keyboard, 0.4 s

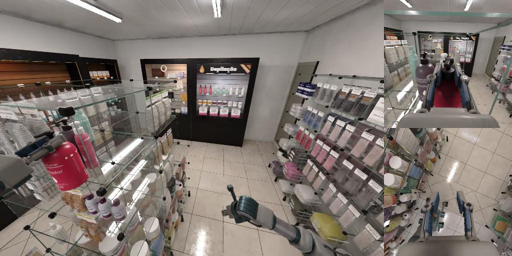R 190 677 416, -11 88 46, 97 -1 23, 40. L -411 194 329, 16 -17 97, 99 0 -16, 26. Base. Head 0 25. Camera 1892, 0 43 91, 100 0 0

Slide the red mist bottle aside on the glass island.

L> d51 f1 w14 x26
